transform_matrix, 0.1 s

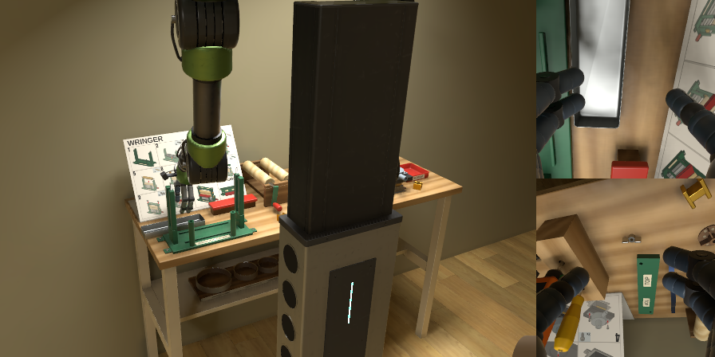R 423 -400 181, 31 -16 -94, 15 98 -12, 60, tips 0 -39 145, 12 38 146, -12 38 146. L 603 149 78, 5 14 -99, 100 1 5, 67, tips 0 42 145, 12 -41 146, -12 -41 146. Base. Camera -883 571 840, 82 -42 -40, -45 -89 1
right matrix: -0.941 0.147 0.305 0.423 0.102 0.982 -0.157 -0.400 -0.323 -0.117 -0.939 0.181; gripper: 0.060; thumb: 0.000 -0.039 0.145; index: 0.012 0.038 0.146; middle: -0.012 0.038 0.146
left matrix: -0.017 0.999 0.050 0.603 0.990 0.010 0.138 0.149 0.137 0.051 -0.989 0.078; gripper: 0.067; thumb: 0.000 0.042 0.145; index: 0.012 -0.041 0.146; middle: -0.012 -0.041 0.146
base: 0.000 0.000 0.000

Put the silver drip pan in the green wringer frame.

right matrix: -0.941 0.147 0.306 0.423 0.102 0.982 -0.157 -0.400 -0.323 -0.117 -0.939 0.181
left matrix: -0.008 1.000 -0.025 0.583 0.996 0.010 0.091 0.153 0.091 -0.024 -0.996 0.086; thumb: 0.000 0.043 0.145; index: 0.012 -0.042 0.146
